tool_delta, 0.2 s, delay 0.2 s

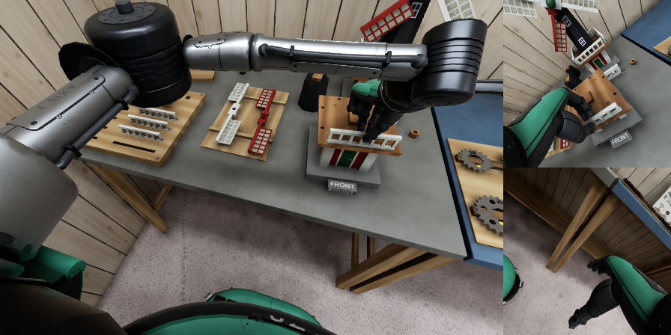R 451 647 -139, -1 100 1, 29 -1 96, 96, tips 15 -12 123, 21 106 124, 4 106 125, -13 107 122, -28 104 102. L 219 321 316, -3 100 2, -18 1 -98, 8, tips 15 -34 124, 24 -57 125, 6 -58 124, -10 -43 56, -22 -42 51. Base. Head 17 49. Camera 1316, -2 81 59, 100 3 0

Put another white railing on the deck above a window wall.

R500500500t500500500i500500500m500500500r500500500l500500500 L500500500500500500511t500505500i500494500m500494500r500502506l500502505 B500500500 E499499
